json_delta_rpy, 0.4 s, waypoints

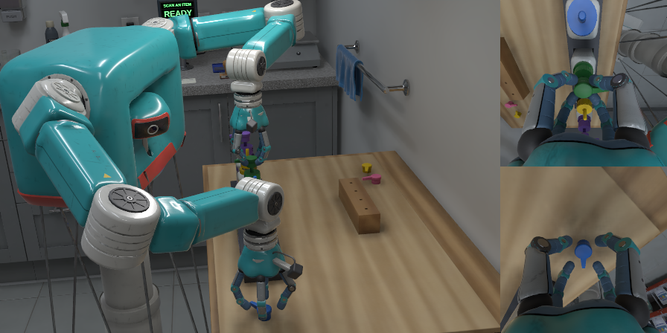R 394 -255 43, 1 -1 -100, -99 -14 0, 48, tips 0 -30 123, 31 0 123, 0 31 123, -30 0 123. L 308 71 199, 0 0 -100, -48 -88 0, 28, tips 0 20 122, 20 0 122, 0 -21 122, -20 0 122. Base. Camera 609 -1228 730, -21 90 -38, 98 21 -5

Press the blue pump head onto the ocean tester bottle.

{"right": {"position": {"x": -0.2, "y": -0.1, "z": -9.8}, "rotation": {"roll": 0.0, "pitch": -0.1, "yaw": 0.0}, "grip": 0.17, "thumb": {"thumb_x": 0.0, "thumb_y": 12.3, "thumb_z": 0.0}, "index": {"index_x": -11.1, "index_y": 0.0, "index_z": 0.1}, "middle": {"middle_x": 0.0, "middle_y": -12.7, "middle_z": 0.1}, "ring": {"ring_x": 12.3, "ring_y": 0.0, "ring_z": 0.1}}, "left": {"position": {"x": -0.1, "y": 0.0, "z": -0.2}, "grip": 0.33, "thumb": {"thumb_x": 0.0, "thumb_y": 6.9, "thumb_z": 0.5}, "index": {"index_x": 6.6, "index_y": 0.0, "index_z": 0.5}, "middle": {"middle_x": 0.0, "middle_y": -6.3, "middle_z": 1.2}, "ring": {"ring_x": -6.7, "ring_y": 0.0, "ring_z": 0.5}}}
